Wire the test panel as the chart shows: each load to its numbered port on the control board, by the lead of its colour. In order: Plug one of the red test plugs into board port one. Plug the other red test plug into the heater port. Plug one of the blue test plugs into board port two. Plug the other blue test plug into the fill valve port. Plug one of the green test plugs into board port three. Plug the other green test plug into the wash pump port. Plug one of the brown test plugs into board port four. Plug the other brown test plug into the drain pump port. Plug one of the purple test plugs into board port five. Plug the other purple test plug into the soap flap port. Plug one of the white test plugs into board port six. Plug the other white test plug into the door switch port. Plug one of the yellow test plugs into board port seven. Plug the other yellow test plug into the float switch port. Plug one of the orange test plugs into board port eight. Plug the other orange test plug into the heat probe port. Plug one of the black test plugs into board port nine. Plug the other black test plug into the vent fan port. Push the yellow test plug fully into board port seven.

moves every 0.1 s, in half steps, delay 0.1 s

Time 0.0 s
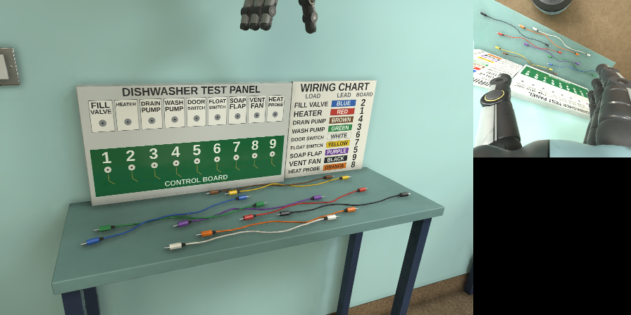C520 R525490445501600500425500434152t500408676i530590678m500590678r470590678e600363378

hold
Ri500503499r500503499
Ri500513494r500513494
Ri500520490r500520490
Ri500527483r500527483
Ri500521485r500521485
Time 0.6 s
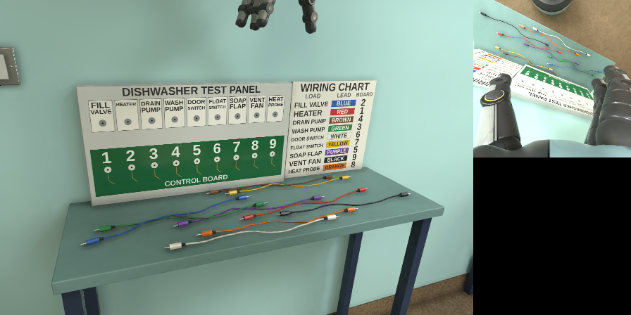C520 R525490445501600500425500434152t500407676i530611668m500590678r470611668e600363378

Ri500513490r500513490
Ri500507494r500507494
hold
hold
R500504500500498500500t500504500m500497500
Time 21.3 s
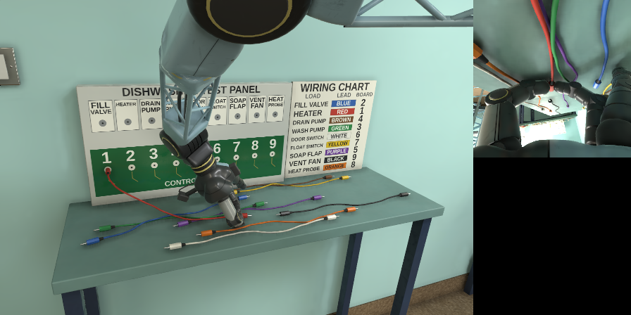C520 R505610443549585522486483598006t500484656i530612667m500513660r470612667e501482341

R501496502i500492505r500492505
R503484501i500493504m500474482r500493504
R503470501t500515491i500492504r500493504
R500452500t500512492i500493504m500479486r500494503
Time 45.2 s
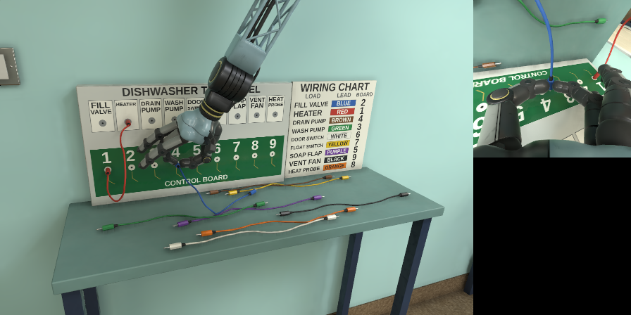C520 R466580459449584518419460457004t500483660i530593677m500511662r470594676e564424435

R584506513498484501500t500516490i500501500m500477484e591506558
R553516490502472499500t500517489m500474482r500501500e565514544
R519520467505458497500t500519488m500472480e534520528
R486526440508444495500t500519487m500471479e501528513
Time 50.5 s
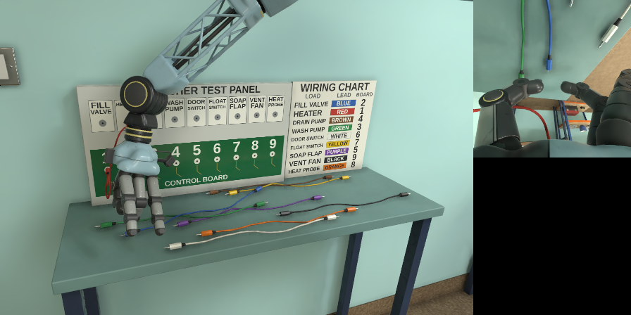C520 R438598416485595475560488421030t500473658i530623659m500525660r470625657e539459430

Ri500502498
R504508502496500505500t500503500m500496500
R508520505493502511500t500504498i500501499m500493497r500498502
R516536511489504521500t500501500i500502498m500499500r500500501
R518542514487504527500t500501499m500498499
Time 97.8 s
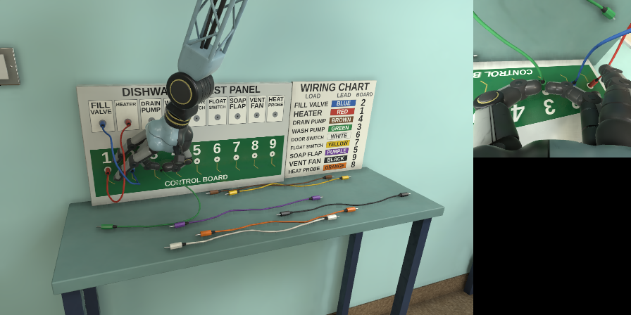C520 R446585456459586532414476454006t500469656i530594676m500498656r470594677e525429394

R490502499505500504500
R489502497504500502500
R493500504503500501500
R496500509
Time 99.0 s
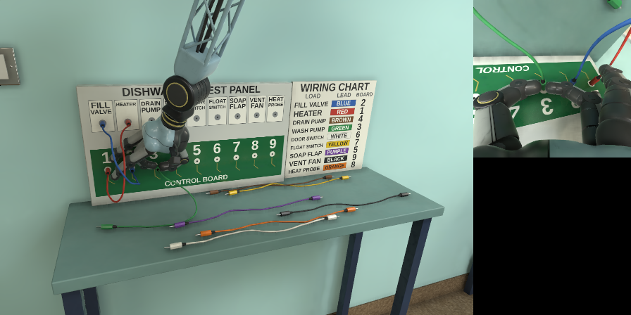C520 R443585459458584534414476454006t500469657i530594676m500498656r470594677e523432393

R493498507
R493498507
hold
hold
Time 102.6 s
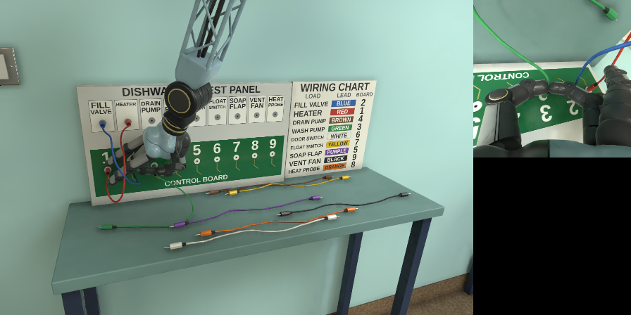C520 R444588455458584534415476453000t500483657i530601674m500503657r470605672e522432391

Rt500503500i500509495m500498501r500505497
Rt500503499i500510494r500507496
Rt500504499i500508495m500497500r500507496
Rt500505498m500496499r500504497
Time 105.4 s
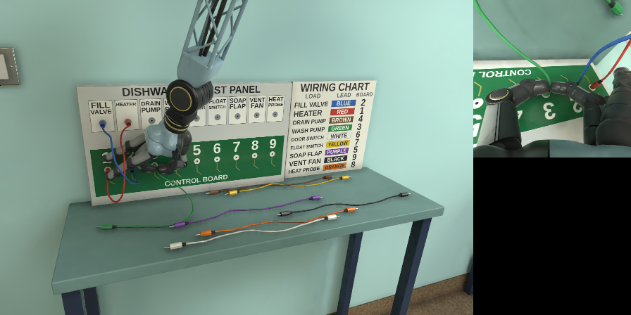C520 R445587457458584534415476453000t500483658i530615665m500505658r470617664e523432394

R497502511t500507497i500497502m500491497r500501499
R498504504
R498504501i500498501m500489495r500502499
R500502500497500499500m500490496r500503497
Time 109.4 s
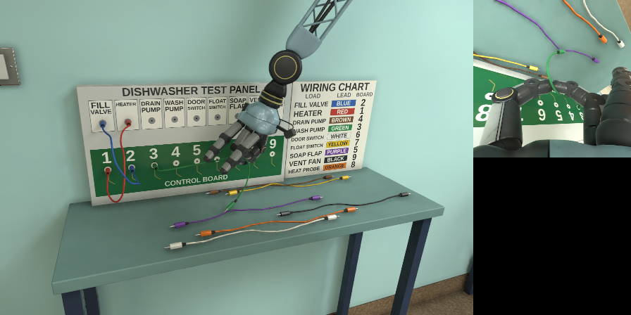C520 R509581461467594498451481415000t500490659i530613666m500508662r470613667e599422450

R569544508514456491500r500500499e534524521
R558552506508474495500i500499501r500500499
R544558506503488498500r500499500
R530560502r500499501
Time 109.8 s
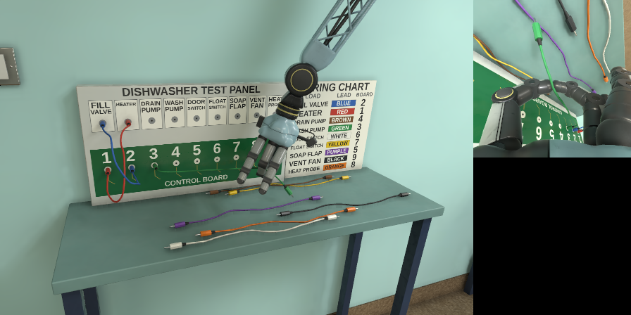C520 R521591463471596498470489405000t500490659i530611668m500508662r470611667e603427454

R523560502
R514550500t500502498i500501499m500495497r500501499
R510536501t500492500i500506495m500506498r500507495
R507524503t500483499i500512491m500518498r500512491
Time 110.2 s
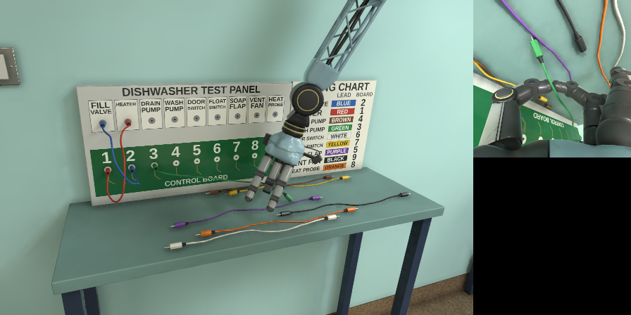C520 R525602463471596498471489405000t500488659i530612667m500509662r470612666e600434456

R506524501t500482500i500512490m500521498r500512491
R509524499t500484501r500508494
R512518497t500491501
R519510493i500503497m500503500
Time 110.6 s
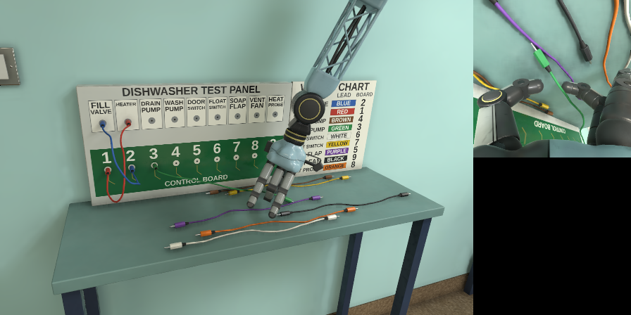C520 R527607463471596498470489405036t500470659i530620661m500529660r470625657e597436456

R527506490t500498499i500503497
R532502491i500503497
R542500495t500500499i500503497
R550492497i500503497
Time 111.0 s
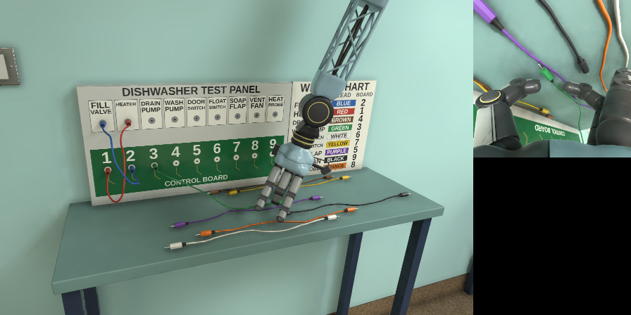C520 R534608461471596498470489405038t500468658i530618663m500530660r470625657e596434455

R553478502i500503497
R551464506
R540452508i500505496
R525458506i500506495
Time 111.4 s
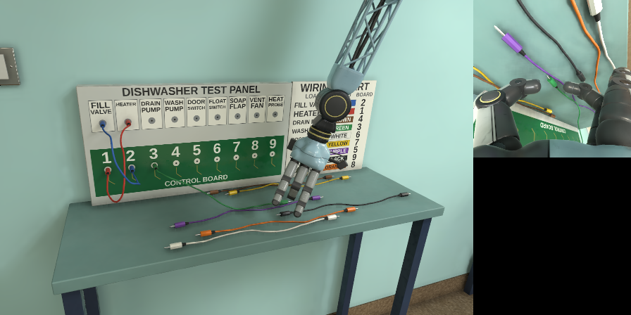C520 R544601462471596498470489405038t500468658i530616664m500530660r470625657e608427454

R511478503i500506495
Ri500505496
Ri500505496
Ri500504496
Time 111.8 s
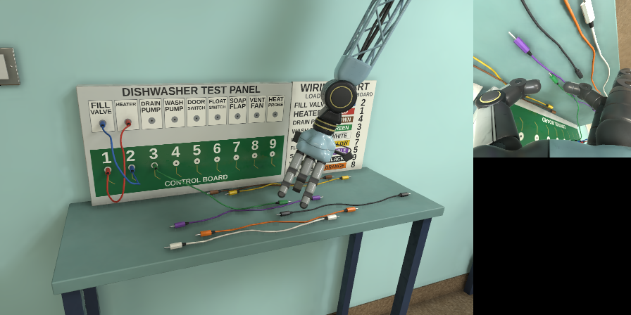C520 R545598463471596498470489405038t500468658i530622659m500530660r470625657e613426455

R500500500500502500500t500504500m500497500
R500500500500506500500t500505500m500495500
R496500498500514500500
R496498498500522500500t500503500m500495500
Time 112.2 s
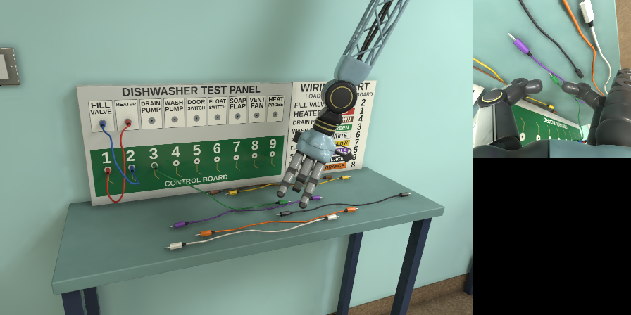C520 R545598463471596499467489406032t500472658i530620661m500527660r470625657e611426454

R494496499500530500500t500503500m500496500
R494498499500534500500
R494496499502538499500t500499500m500499500
R496498498502538499500t500503498i500503498m500493497r500498502
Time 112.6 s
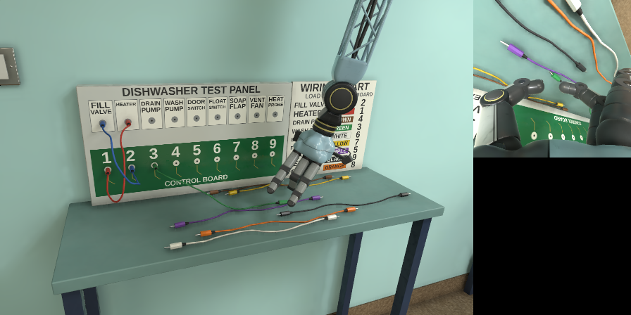C520 R544598462471596506444488418025t500474658i530620661m500522660r470625657e587419444

R494496499502546499500t500501500i500505496m500499500r500500499
R496496498502554499500t500502500m500498500r500499500
R492496498502562499500m500503502r500502498
R490496495501570497500
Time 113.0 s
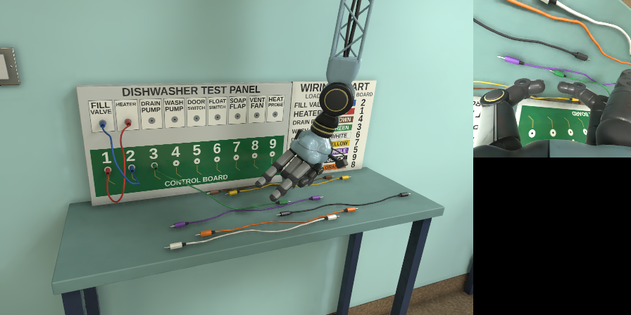C520 R543597462476596517417488445021t500476658i530623658m500520659r470620661e569417434

R491496494499580498500
R491496494502588499500
R489496493502592499500i500502498
R486496492501594497500
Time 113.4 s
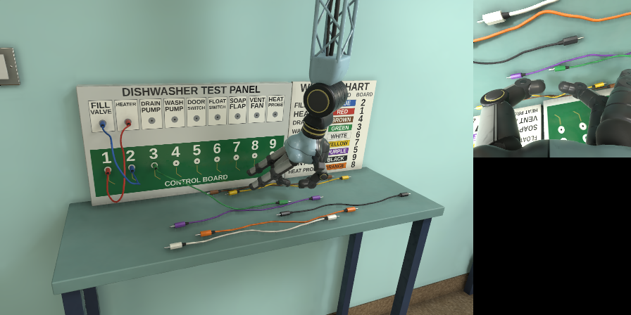C520 R542596462490596527401489504022t500476658i530623658m500522660r470623659e550417419

R489498493499594498500
R489498493501594497500
R489498493501594497500
R486496492501588497500
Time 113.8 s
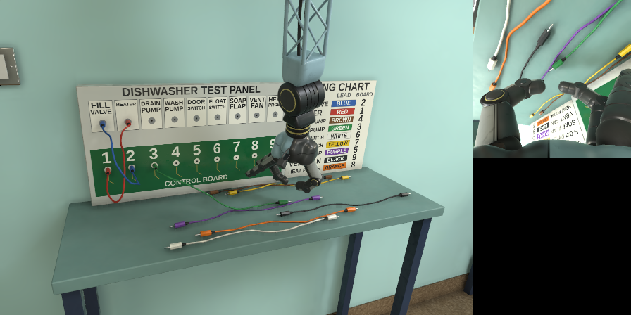C520 R540596461511596527426489567022t500476658i530623659m500522660r470623658e533421401

R490498495499582498500
R490502499500570500500
R490508504502556499500
R493510507501540497500
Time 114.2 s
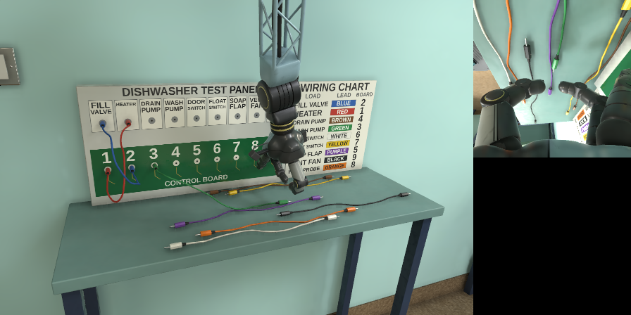C520 R539596461523596518470489595022t500476658i530623659m500522660r470623658e521430388

R494510509499526498500
R496508509500514500500e488524496
R499508510
R498506504500500500500
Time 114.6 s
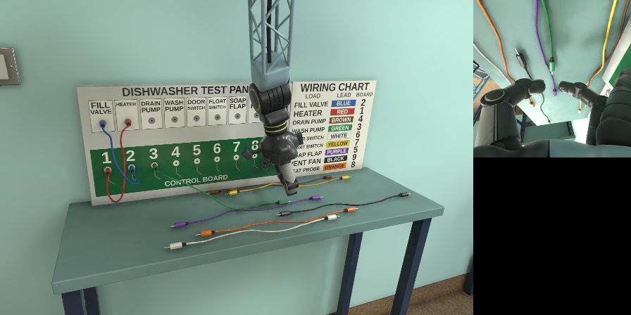C520 R538598463526595515483489598022t500476658i530623659m500522660r470623658e518436387

R498502501
hold
hold
R498508501500496496500
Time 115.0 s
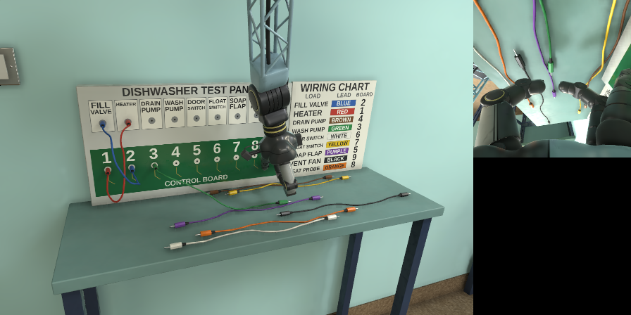C520 R537598463526595515482490598022t500476658i530623659m500522660r470623658e518436387

R497516502500490488500
R489528502502482477500
R487534501503476472500
R487540501505476473500
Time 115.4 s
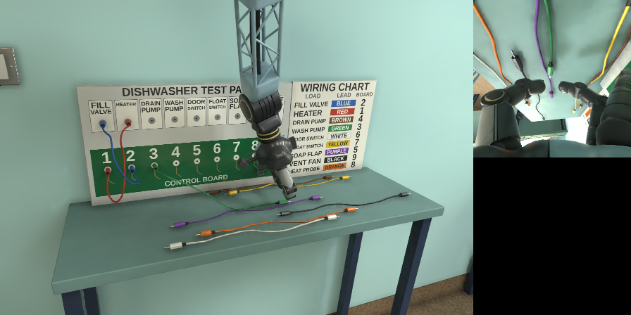C520 R536603463537591519470492595022t500476658i530623659m500522660r470623658e510449378

R489538502507478477500
R494534502505486485500
R497528499502494492500t500502500i500502498m500498500r500502498
R501518502t500505500m500495500
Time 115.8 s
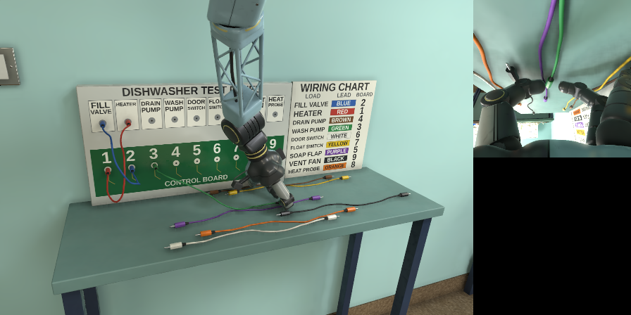C520 R535610464545586525459494591022t500476657i530623659m500521660r470623659e506463371

R501512502m500495500
R500512500m500495500r500502498
Rt500497501m500495500
Rm500495500
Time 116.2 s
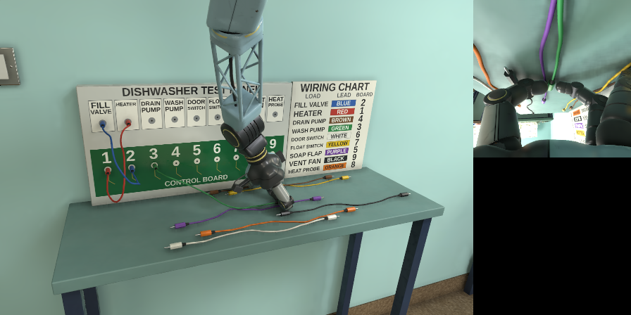C520 R535610464544586526459493591011t500481656i530624658m500515660r470622660e505463370

Rm500495500
Rm500495500
R499510498499500498500m500495500
Rt500499502m500499499
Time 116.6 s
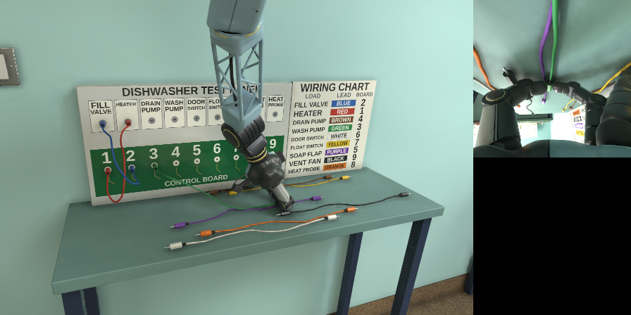C520 R535610464544586527459493591007t500479655i530623658m500510661r470622660e505464370

Rt500506500i500499501m500490494r500501499
Rt500512496i500496504m500481487r500498502
R499508498t500516493i500492507m500475482r500494505
R500504500i500490508m500474482r500492506
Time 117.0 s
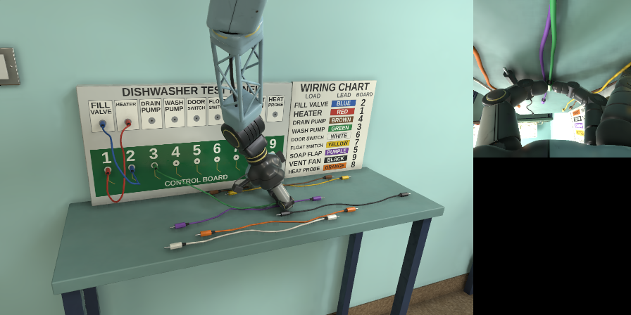C520 R535610464544586527459493591006t500481656i530623658m500510660r470619662e505464370

R500496500r500491506
R502486499t500516492i500491507m500473481r500493505
R502472496t500517491i500492506r500492505
R503454493i500492506m500472480r500492505
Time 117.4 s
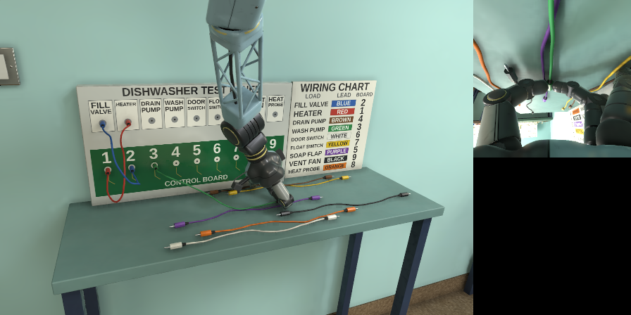C520 R535607464544586527459493591005t500481657i530614665m500510661r470609669e506461369

R501444494t500514493i500492505m500476484r500493504
R502462496t500511495i500492505m500481488r500493504
Rt500508496i500492505m500485490r500494503
R501500502t500509495i500492505m500484489
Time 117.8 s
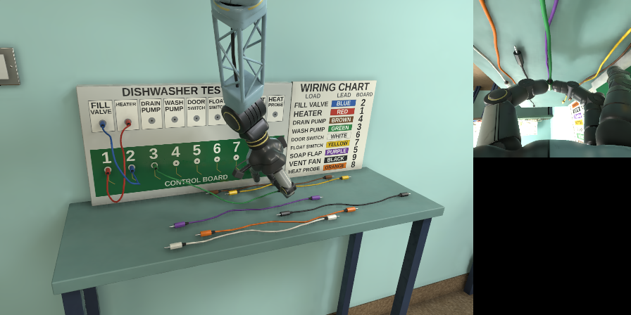C520 R535600463544586526459493591005t500481658i530605672m500509662r470600675e506454367

Rt500509496i500494503m500485491
Ri500498501r500498500
R499498498500498500500i500499500
R497494492500494500500i500498500m500485490r500498501
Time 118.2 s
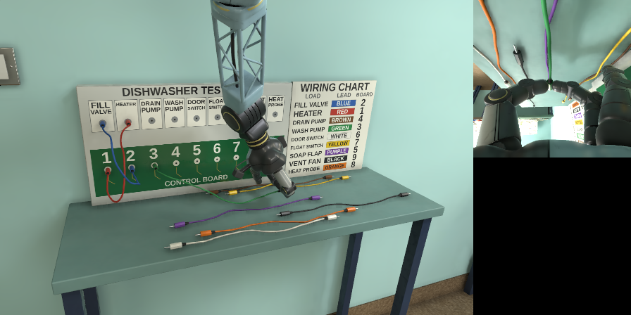C520 R535599463545585526459494591005t500481658i530600675m500510662r470596676e506454367

R491484486501486502500
R482472483502476503500i500497501
R468456480502460503500
R455442481503446505500
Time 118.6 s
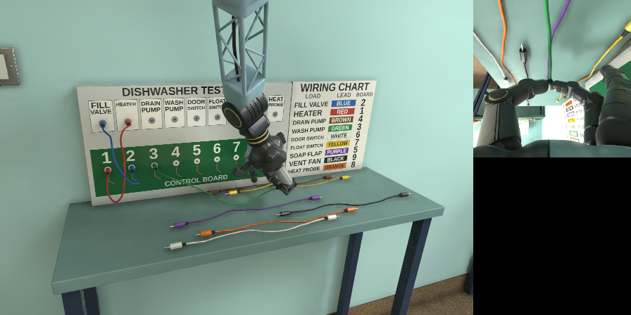C520 R531594460537586535443492582005t500481658i530596675m500510662r470595677e508446362

R444432486504436507500t500510494i500498501m500482488
R436424496504430507500t500512493m500480486
R431422503503426508500t500514491m500476483
R429422507501426509500t500516490m500474481
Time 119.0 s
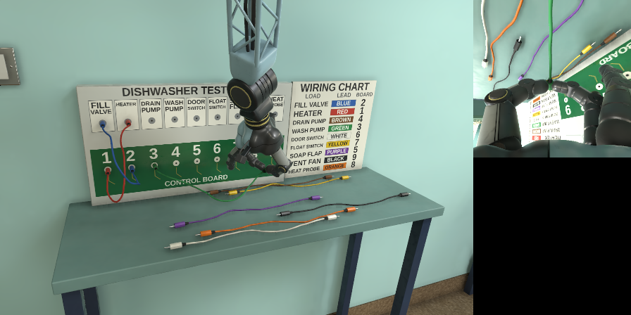C520 R517579459511586549411487544005t500481658i530595676m500509662r470595677e516424359

R433426509500428507500t500517489m500472479
R438432511498436508500
R444438512498442508500
R448444511497448507500
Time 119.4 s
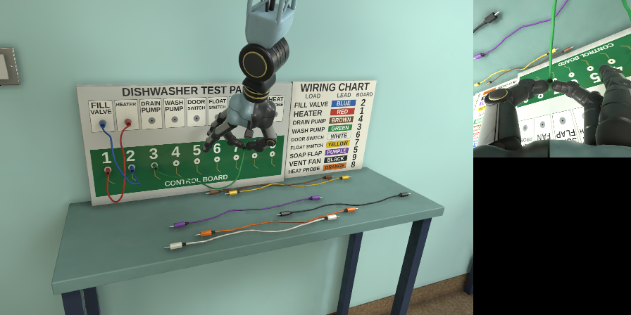C520 R503564460483587547402482498005t500481658i530595676m500509662r470595677e532404373

R448452507496454505500e583446583
R444458505496458505500e574460576
R444464505494462506500e572470577
R432468505494466506500
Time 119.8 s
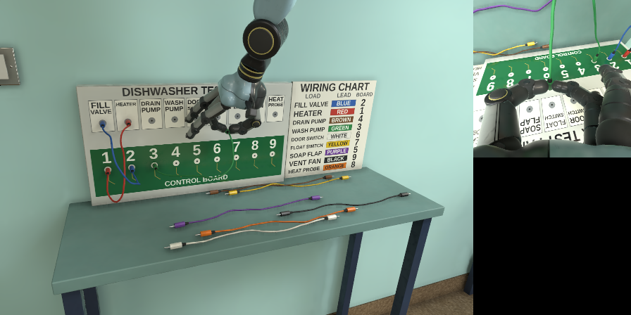C520 R490555460467587537408479467005t500481659i530595676m500509662r470595677e547395387

R416474501496468505500
R405484499497478502500
R408500497497490502500
R425508498m500473480r500499500
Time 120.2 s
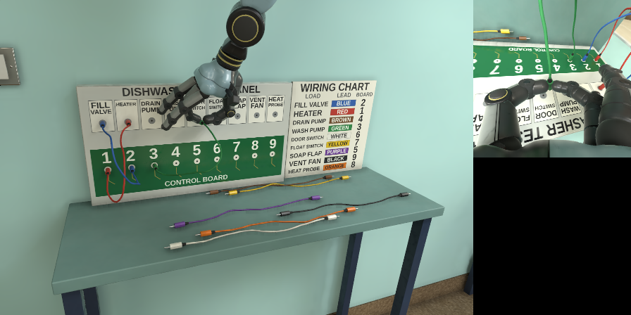C520 R471552460460587530415477453005t500481659i530595676m500509662r470595677e552397399

R443510500m500474481
R463506502m500473480
R481506503t500516490i500499500m500475482
R492502503501498502500t500513492i500497501m500480487r500498501
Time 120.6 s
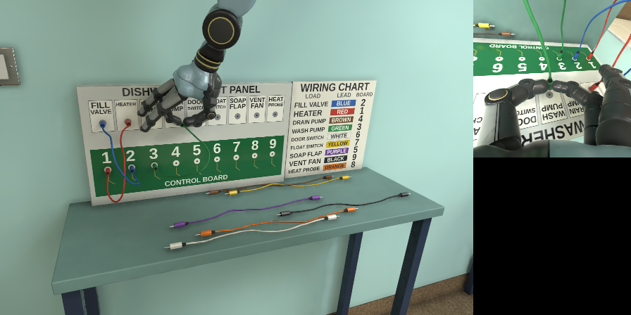C520 R463553460460587529415476453005t500481659i530594676m500509662r470594677e549401401

R497500502t500509494i500496502m500485491r500497501
R500500500i500499501m500486491r500498500
Ri500501500r500501500
Ri500502499r500502499
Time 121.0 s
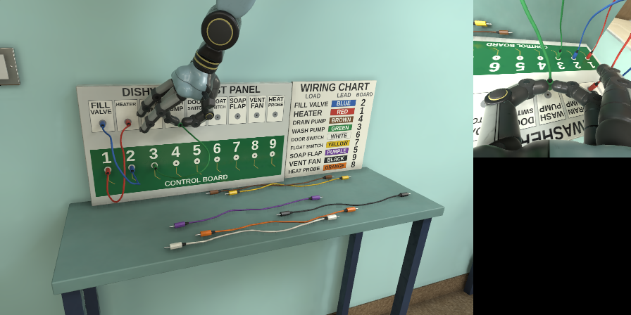C520 R462554460459586529415476452005t500481658i530592678m500509662r470592677e549401401

hold
R499498503
R499496510
R498496515500502500500
R498496515
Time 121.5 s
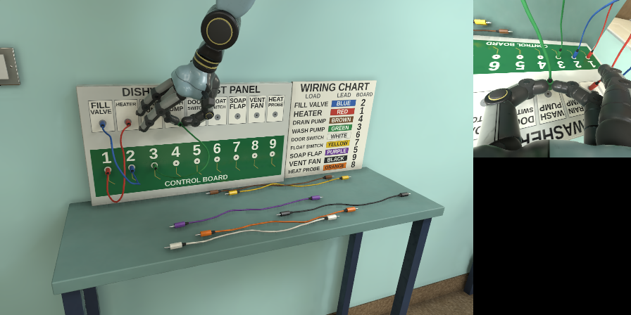C520 R462553462459586529415476453005t500481658i530593677m500509662r470593677e550401402

R495498515
R494500513
R496502512
R496502509i500501500r500501500
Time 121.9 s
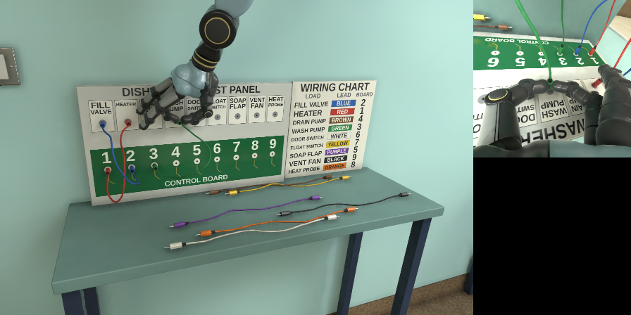C520 R461553465459586530415476453005t500481658i530593677m500509662r470593677e550403405

R496500505
R496498505
R493498507t500510493m500484490
R491496508t500512492m500481488
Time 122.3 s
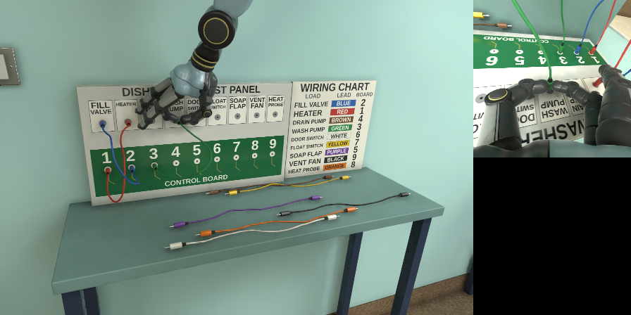C520 R460553465459587529415476453005t500481658i530595677m500509662r470594677e550403406

R491496508t500514491m500479486
R493496507t500516490m500477484
R494498509t500517489m500474482
Rt500518488m500473480
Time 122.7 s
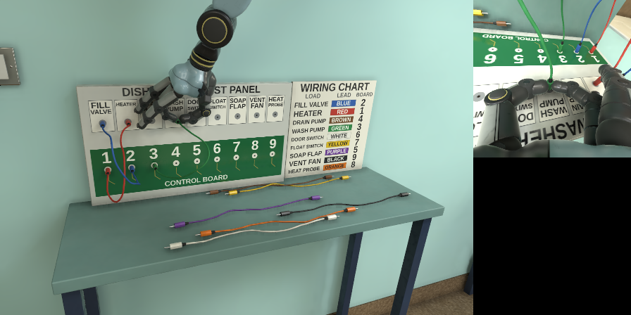C520 R459553466459587529415476452005t500481658i530595677m500509662r470594677e551404407

hold
R494498506
hold
hold
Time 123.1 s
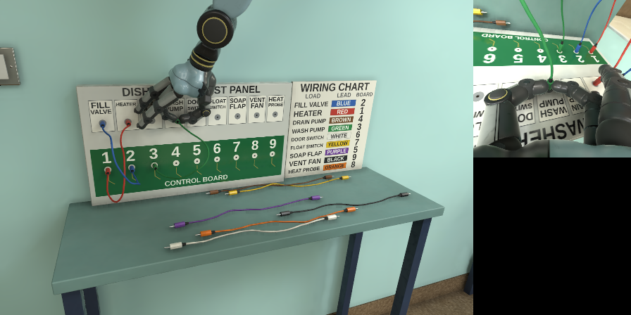C520 R459553466459586529416476452004t500482658i530595677m500509662r470593677e551404407

R496498505t500511493m500483489
R497498502t500502499m500497498
R498500497500504500500t500499500m500501500
R501502490501504502500
R504506481504504502500t500499500m500501500
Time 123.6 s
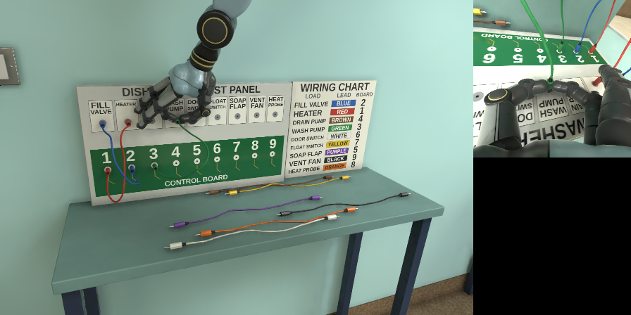C520 R459553465459586530415476453005t500481658i530595677m500509662r470593677e549403405

R505510473t500504499i500530481m500494496r500531480
R504510476503502501500t500509496i500524485m500486491r500525485
R504508488503502501500t500514493i500511493m500480487r500511493
R501506494t500515492i500493505m500480487r500492505
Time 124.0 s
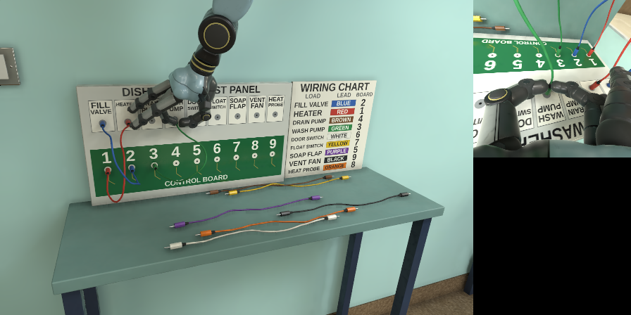C520 R460555462458585532415476453003t500481658i530615665m500507660r470615664e545403398

Rt500515491i500492505m500479485r500492505
R499500503t500516490i500492505m500477483r500492505
R499500506t500518489i500492505m500475482r500492505
R498498508i500492505r500492504
